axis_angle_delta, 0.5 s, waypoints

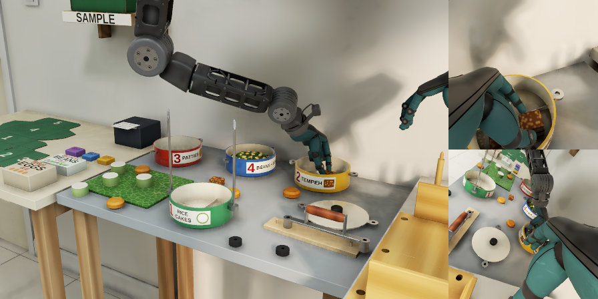R 298 -259 1002, 0 0 -100, -1 100 0, 96, tips 15 -12 123, 21 106 124, 4 106 125, -13 107 122. L 369 30 814, -1 -42 -91, -97 -21 11, 17, tips 15 -24 125, 15 -69 125, 6 -43 73, -10 -40 65. Base. Camera -697 -626 1294, 68 66 -33, 70 -72 0

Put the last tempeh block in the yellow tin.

right position: 0.0 0.0 0.0; thumb: 0.0 0.0 0.0
left position: 0.0 0.0 11.2; rotation: 0.00 0.00 -1.00 0.5; gripper: 1.7; thumb: 0.0 0.0 0.0; index: 0.0 0.0 0.0; middle: 0.0 0.0 0.1; ring: 0.0 0.0 0.1
base: 0.0 0.0 0.0
